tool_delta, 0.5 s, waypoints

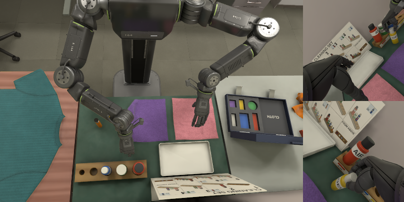R -16 928 115, 0 100 1, 18 1 -98, 16, tips 13 23 104, 20 52 105, 5 51 106, -8 34 51, -18 33 46. L 279 823 258, -1 100 -10, 9 10 99, 81, tips 13 10 103, 18 -89 104, 3 -90 105, -11 -90 102, -24 -88 86. Base. Camera 1814, 9 93 36, 100 -9 0

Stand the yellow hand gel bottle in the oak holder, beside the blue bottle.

R483500466500500500485t503522492i498488496m500489496r500501498l500501498 L500500500500500500500 B500500500
